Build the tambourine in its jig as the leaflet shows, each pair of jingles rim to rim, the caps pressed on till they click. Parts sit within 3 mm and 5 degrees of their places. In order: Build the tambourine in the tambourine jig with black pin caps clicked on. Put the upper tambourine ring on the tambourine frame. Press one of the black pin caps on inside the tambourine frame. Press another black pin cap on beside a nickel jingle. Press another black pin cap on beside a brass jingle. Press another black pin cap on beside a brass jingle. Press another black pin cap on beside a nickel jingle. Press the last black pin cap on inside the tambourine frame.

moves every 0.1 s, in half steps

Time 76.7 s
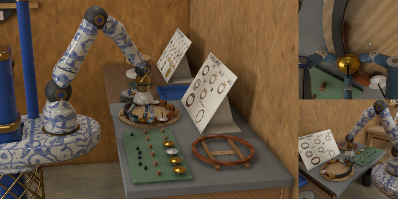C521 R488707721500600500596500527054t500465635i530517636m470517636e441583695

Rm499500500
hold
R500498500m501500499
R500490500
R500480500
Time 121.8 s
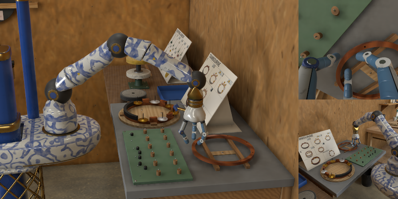C521 R541697648499600501593500537039t500472646i524513647m476514647e466603664

R526508442
R515504468499498498500
R507502488
hold
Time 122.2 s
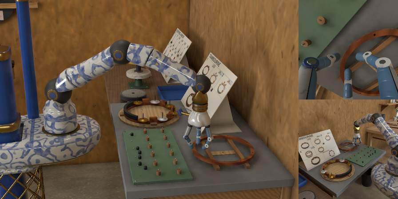C521 R544698642500600500592500538039t500472646i524513647m476514647e469609660

hold
hold
hold
R500512500
R500526500
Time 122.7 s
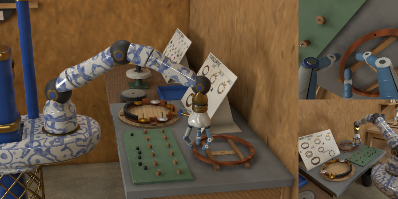C521 R544699642500600500592500538039t500472646i524513647m476514647e469609660

R502540499
R502542499
R500536500
R500522500
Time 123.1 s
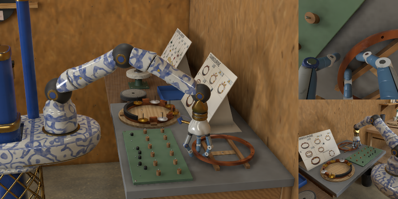C521 R544707642500600500592500538039t500472646i524513647m476514647e471612659

R500510500
hold
hold
Rt500505500i495497500m505497500
Rt500511500i490495500m510494500
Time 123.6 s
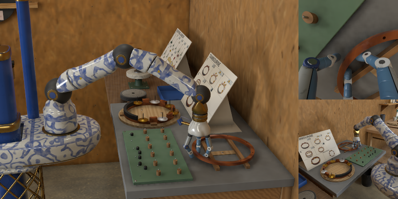C521 R544708642500600500592500538034t500475646i522512647m478512647e472613659

Rt500511500i489494500m511494500
Rt500511500i490494500m510495500
Rt500506497i492495495m509495495
Rt500514491i482489487m518489487
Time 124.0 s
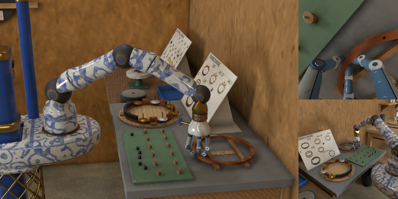C521 R544708642500600500592500538015t500483647i512509647m488509647e472613659

Rt500521486i476484479m524484479
Rt500521487i480486483
Rt500521488i482486485m518485485
R500496500t500521488
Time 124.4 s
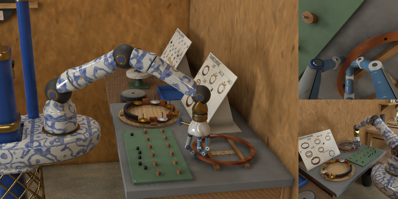C521 R544708642500600500592500538007t500484645i506507642m495507642e472613659

R500490500
R500482500
R498472501
R498464501501500498500
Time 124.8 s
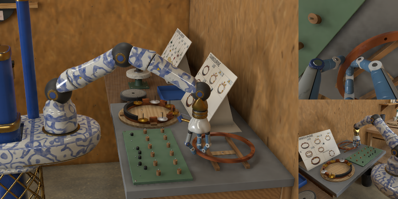C521 R544704642500600500592500538007t500484645i506507642m495508642e471612659

R500458500
R500456500501500496500
R500460500
R500470500501500498500
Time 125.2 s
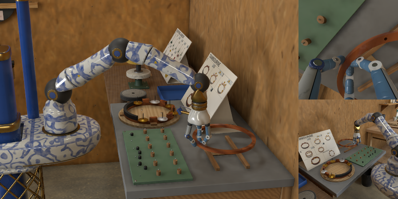C521 R544695642502600501592498538007t500484645i506507642m495507642e468607660

R500484500
R499492498
hold
Ri483485485m517484485
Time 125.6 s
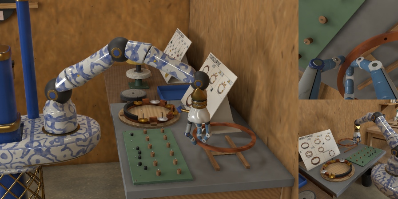C521 R544694642502600501592497538007t500484645i506507642m495507642e467606660

hold
R494498502
R485496505500502500500
R467492510500504500500
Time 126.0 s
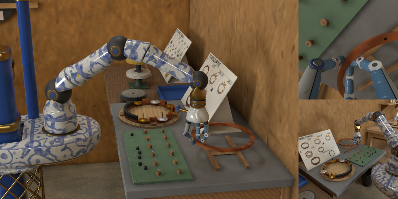C521 R542694642502600501593498537007t500484645i506507642m495507642e466605660

R448486516499508498500
R430482523499510498500
R418480531500512500500
R413482537500514500500
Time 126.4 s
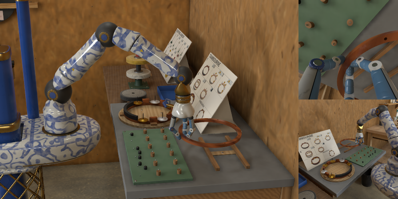C521 R527691648503600500595497530007t500484645i506507642m495507642e456593664

R415484545500514500500
R416486553501514502500
R419490558501514502500
R425492563501514502500
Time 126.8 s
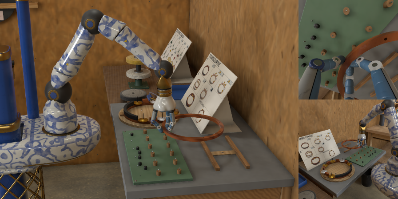C521 R510688658504600499598496520007t500484645i506507642m495507642e442582670

R431494569501514502500t500521487i484484485m516484485
R438494577501514502500
R446496583501512502500
R451498586502512501500
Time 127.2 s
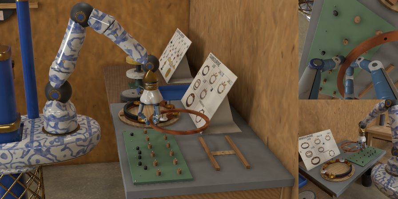C521 R497687675503600498599497511007t500484645i506507642m495507642e431576677

R453498587502512501500
R454498589502512499500
R455500591500512500500
R457500591501512502500
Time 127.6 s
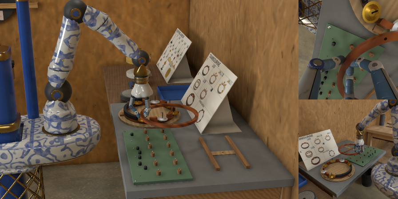C521 R487688693503600498600497502007t500484645i506507642m495507642e423574681

R461498591502512501500
R463498593502512499500
R466500594502512499500
R470500593502512499500
